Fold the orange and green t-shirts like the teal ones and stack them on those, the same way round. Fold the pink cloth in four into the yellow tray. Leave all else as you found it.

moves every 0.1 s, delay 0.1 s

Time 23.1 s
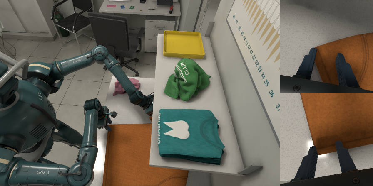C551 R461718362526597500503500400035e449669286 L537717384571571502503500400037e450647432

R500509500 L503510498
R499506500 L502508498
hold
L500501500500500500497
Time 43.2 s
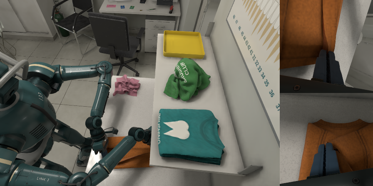C551 R543716339578561509521487403002e447676279 L462719310528570434502431428003e454663420

R500507501
hold
hold
hold
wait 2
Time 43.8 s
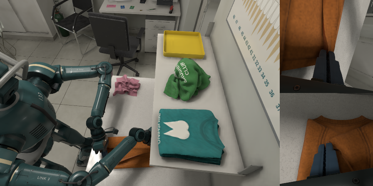C551 R543718339578562509522486403002e447677280 L462720310528568432502429429003e453666421

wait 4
R500500501500500500510 L500500501506500500510
R500500502500500500509 L500499502513500500511
R500500502 L500498502516500500500
R500500502500500500505 L500499503516500501500
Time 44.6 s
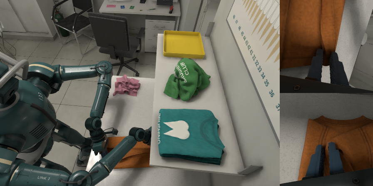C551 R543718340578562509522486403011e447677281 L462720311528574438502436424014e454662418

R500500502 L500501505515500501500
R500500503 L501502506514500500500
R500498503 L500502507514500500500
R500496503 L500502507514499500500
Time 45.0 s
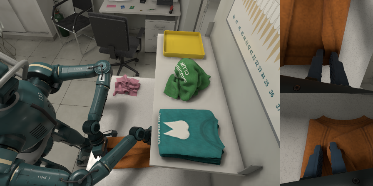C551 R542718341578562509522486403016e448677281 L462720312527586456502454411014e455653409

R500495503 L500502508514499501500
R500496504 L500502508513500501500
R500497503 L500501509509500500500
L500501511506500500500
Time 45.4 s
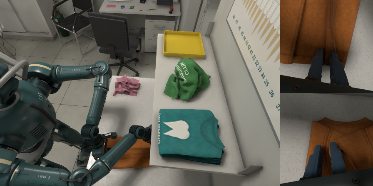C551 R542717342578562509522486403016e448676282 L462721316526593475503474404014e455648402

L500500512505500500500
L499500512504500500500
L499501512504500500500
L500501512504500500500
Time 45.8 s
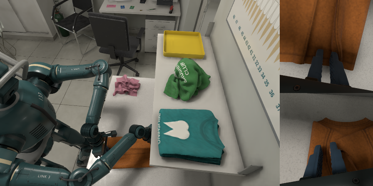C551 R542716342578562509522486403016e448676283 L462721321526595481503480402014e455646402

L500500512504500500500
L500500511504500500500
L500501507503500500500
hold
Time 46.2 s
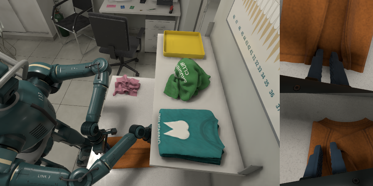C551 R542716342578562509522486403016e448676283 L462721325527595486503485401014e455645404

hold
hold
R496493494503503502497 L499492498501500500497
R493486487505507504494 L499484495502500500496
R491485481506508505500 L499482492503500500500e497485488
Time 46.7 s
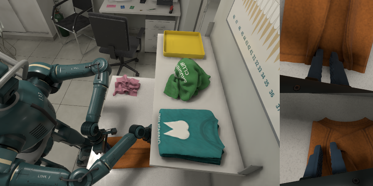C551 R542716342577563509521488403014e448676282 L462721326526596488503486401012e455645404

R491491480506507504500 L500485491503500500500e497487486
R490497476 L500490489503500500500e498493486
R489501472501501501500 L500495486
R489502470 L499499481
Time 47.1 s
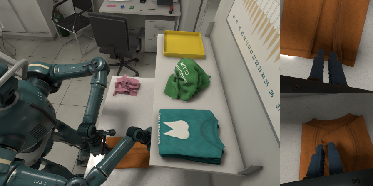C551 R538711333574566506512496401010e447674273 L462714322526596492503491400010e454640399

R490502470500500500503 L499500478500500500503
R491503475500500500503 L499500477
R493506480500500500496 L500500479500500500495
R495515488 L500505483
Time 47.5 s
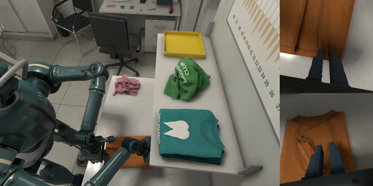C551 R534712322574566506512496401013e443675261 L461714315526596492503491400013e453641390

R498521494 L500510488
R499517508 L500515493
R501507520 L501516497
R501502530 L501513505
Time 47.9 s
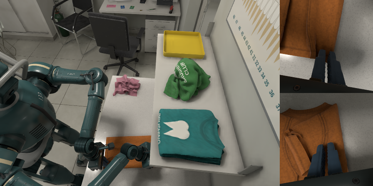C551 R533719319574567507512497401007e441678259 L461718308526596493503491400006e452644384

R501500533 L501507513
R501500533 L501503520
R501500530 L500501522
R501500527e505503524 L500501521
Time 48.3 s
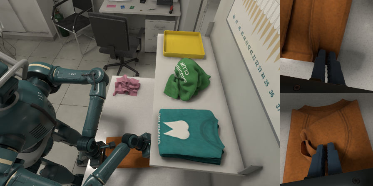C551 R533719330574567507512496401007e445678269 L462721311526596492503491400006e453645388

R501499525e504503523 L500501519
R500500524 L500502518
R500500522 L500501516
R500500514 L500501510
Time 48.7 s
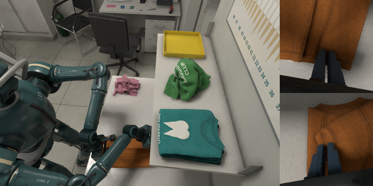C551 R533719341574567507512496401007e447679279 L462722319526596492503491400006e454644396

R500500505500500500497
hold
hold
R500500500500500500508
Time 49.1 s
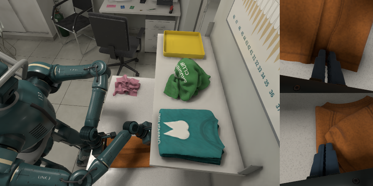C551 R533719346574567506512496401000e447679282 L462722323526596492503491400006e455644398

hold
hold
hold
R497494495502503502503 L500495503498497501503
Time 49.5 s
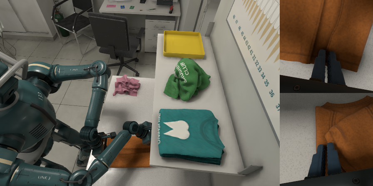C551 R533719346574567506512496401006e447679282 L462722323526596492503491400006e454644398

R494487490504506504506 L500490507497495501506
R492482487505507505500 L500486510496493501500
R490481487506508506504 L499485510496492501503
R489481485506509506500 L499484511495491501500
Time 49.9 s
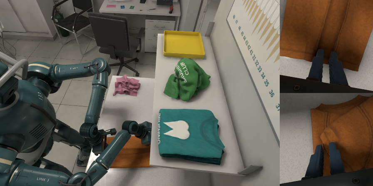C551 R531715343572570505505501400012e447677279 L462719325526596490509488401012e454642402

R487482484507509506504 L500484511495490501505
R486486483507510507500 L501484511494490502500
R484489482508510508500 L500486511494490502504
R482493481509510508500 L500490510494489502500
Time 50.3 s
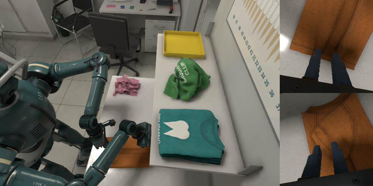C551 R527708337566575503494510401020e447674273 L461713329526596487521482404020e453640410

R479496480510510508504 L500493508494488502500
R476499478511510509500e490509476 L500497506494488504500
R474499477512510509503 L499499506495488506500
R471499476512510509500 L499501505495488507500
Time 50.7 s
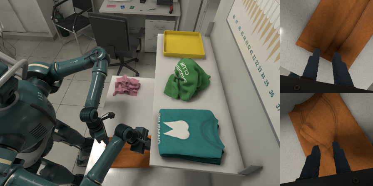C551 R517705328556582506475523406024e444675263 L462709333525595482539473412024e452639417

R469499476512511510500 L499501505495487507503
R468499477512511510500 L499501505494487508500
R468500479512511510504 L500500505494487508500
R468500481513511510500 L500501505494487508500e498504510
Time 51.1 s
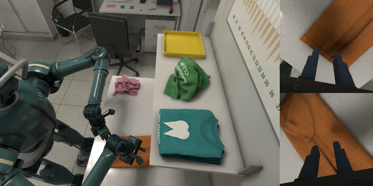C551 R505705317546588513458534416027e437679251 L461709336518596478557472423027e452642422

R469500484513511510503 L499501504495487507500
R471500489513511510500 L500501504495487507500
R473500494513511511500 L500501504494487508500
R476500498511512512500 L500501504494487508503
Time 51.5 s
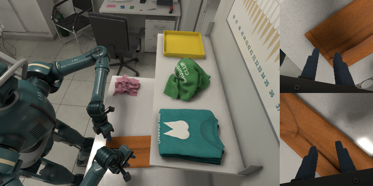C551 R492705311536590523440541432034e429681241 L461709337512596474574474438027e451644426

R477501501509512512500e494508497 L500501503495487507500
R478503503508512513500 L500502502495487507500
R480504502507512513500 L501502502494488507500
R481505502507512513500 L501502502494488507500
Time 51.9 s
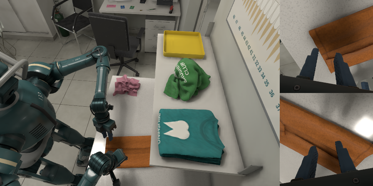C551 R482705310525592531422538450034e426685239 L461710339507594468587478455030e450647431

R481506503507511512500 L501502502495488507500
R483506503506511512500 L501503501495488507500
R484506503506511512500 L501503501495489507503
R485506503506510511500 L501503501495489506500
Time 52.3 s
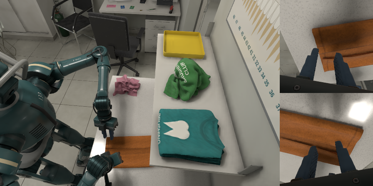C551 R475707311514592536410527467034e423687237 L462710339504592461595484472030e448650435

R486507503506510510500 L502503500496489506500
R487507503506509510500 L501503499496490506500e498502505
R489507503505509510500 L502503500496491505500
R490506503505508509500 L502503500496492504500
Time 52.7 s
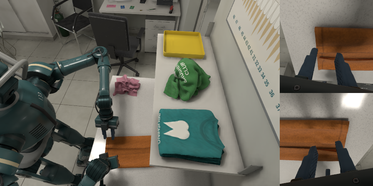C551 R469710312505590543403514483034e420690236 L462712339502590455599492488033e447653438

R491506503505507508500 L501504500497492504500
R492506502504506507500 L501503499497493504500
R494505502503506506500 L501503499497494504500
R496503501
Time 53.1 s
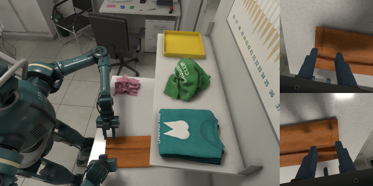C551 R465712313500588548400504493034e417692235 L463713339502588452600497499033e447654439

hold
R500500500500500500500
hold
L500501501
R501505500 L500505500
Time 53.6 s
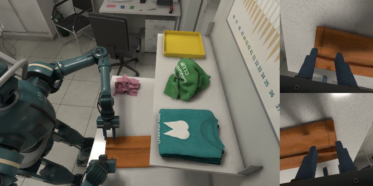C551 R464713314498587550400500497034e416692235 L463713339501586450600500503033e446655440

R502511500 L500511499
R502518501 L500517497
R503521501 L500520497
R503519501 L500518497
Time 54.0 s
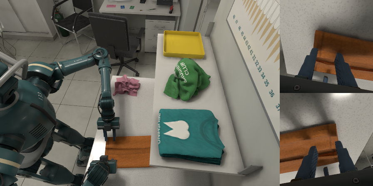C551 R464716314499587550400500497034e415694235 L463716339501586450600500503033e447657439

R502514501 L500514498
R500508501 L500507499
L500505500
R501503500
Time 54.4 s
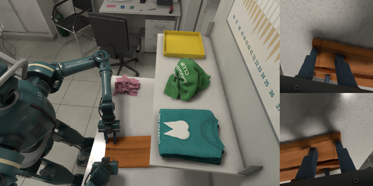C551 R465723314499587550400500497034e414696235 L463722338502586449600500503033e447660438

hold
R500503500500500500495 L500504500501500500496
hold
hold
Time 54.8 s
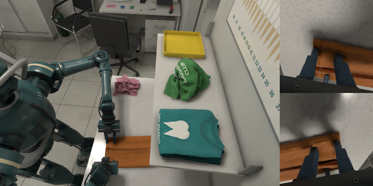C551 R465723315499587550400500497029e414696235 L463722338502586450600499503030e447660438

hold
R501503499500500500495 L500504500500500501495
hold
hold
R500503500499500500495 L500505501501500500495
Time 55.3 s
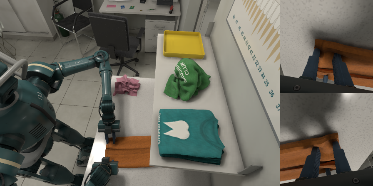C551 R465723314499586550400500497025e414696235 L463722338501586449600500503025e447660438

hold
L500504501501500500497
hold
R501503500500500501495 L500504501501500500497
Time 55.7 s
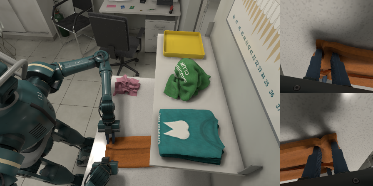C551 R465723314499587550400501497020e414696235 L463722338502586449600500503018e447660438

hold
hold
hold
R500503500500500500495 L500504501501500501495
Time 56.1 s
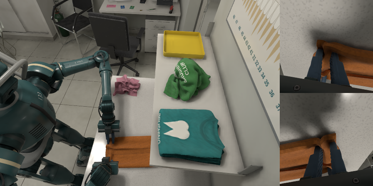C551 R465723315498586550400500497015e414696236 L463722338502586450600499503015e447660438

hold
L501504500500500500497
hold
R500503499499500500496
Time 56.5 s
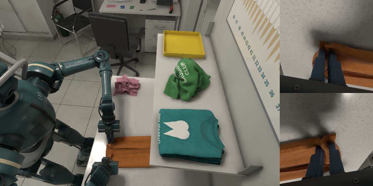C551 R465723315498586551400500497012e414696235 L463722338502586449600500503007e447660438

L500505501501499501497
hold
L500504501501500500504
hold
